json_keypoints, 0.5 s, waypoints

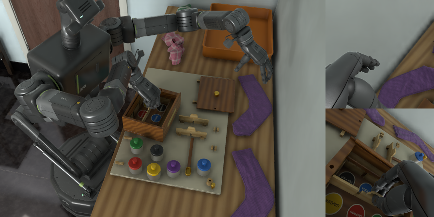R 350 80 99, -7 -1 -100, 99 15 -7, 0, tips 15 39 124, 24 53 126, 6 54 125, -10 43 56, -22 42 51. L 660 322 222, 0 0 -100, -100 0 0, 96, tips 15 12 123, 21 -106 124, 4 -106 125, -13 -107 122, -28 -104 102. Camera 867 -646 1074, -35 56 -75, 85 53 0
{"right": {"points": [358.1, 80.9, 218.2, 340.0, 78.8, 99.2, 359.7, 81.8, 97.8], "thumb": [15.1, 38.6, 124.0], "index": [23.8, 52.7, 125.7], "middle": [6.1, 53.7, 125.2], "ring": [-10.5, 42.5, 56.1], "little": [-21.9, 41.5, 51.3]}, "left": {"points": [660.2, 322.3, 341.5, 601.9, 322.0, 221.6, 717.9, 322.1, 221.4], "thumb": [15.1, 12.0, 123.1], "index": [21.1, -105.7, 124.2], "middle": [4.0, -106.2, 125.3], "ring": [-12.5, -106.9, 121.5], "little": [-28.1, -104.4, 102.2]}}

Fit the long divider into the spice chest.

{"right": {"points": [346.6, 79.1, 217.7, 336.5, 78.4, 97.7, 356.3, 81.3, 97.7], "thumb": [18.7, 57.5, 116.9], "index": [20.9, 41.3, 120.9], "middle": [5.4, 44.8, 119.9], "ring": [-10.7, 42.8, 55.7], "little": [-21.3, 40.7, 52.1]}, "left": {"points": [660.0, 321.9, 341.7, 601.9, 321.7, 221.7, 717.9, 321.9, 221.7]}}
